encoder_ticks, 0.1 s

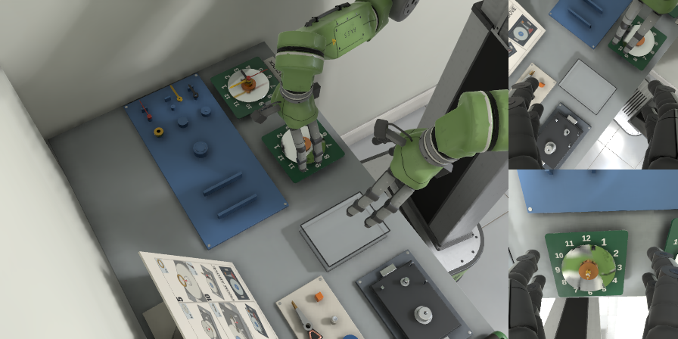R joints -26 -20 47 83 124 142 -128, 397 -45 78, 0 0 -100, 14 -99 0, 126, tips 18 -74 146, 18 74 147, -18 74 147, -18 -74 147. L joints 11 -38 43 129 130 162 155, 346 164 212, 31 -29 -91, -71 -70 -2, 126, tips 18 74 147, 18 -74 147, -18 -74 147, -18 74 147. Torso joints 784. Base. Camera 718 499 1054, -20 -45 -87, -92 39 1
1756,1822,2584,2990,3463,3665,591,126,18,-74,146,18,74,147,-18,74,147,-18,-74,147,2177,1620,2537,3517,3532,3887,3808,126,18,74,147,18,-74,147,-18,-74,147,-18,74,147,784,0,0,2048

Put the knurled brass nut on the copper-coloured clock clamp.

1766,1829,2567,3003,3473,3649,633,123,18,-64,147,18,68,147,-18,68,147,-18,-69,147,2177,1621,2537,3516,3532,3887,3808,126,18,74,147,18,-74,147,-18,-74,147,-18,74,147,784,0,0,2048
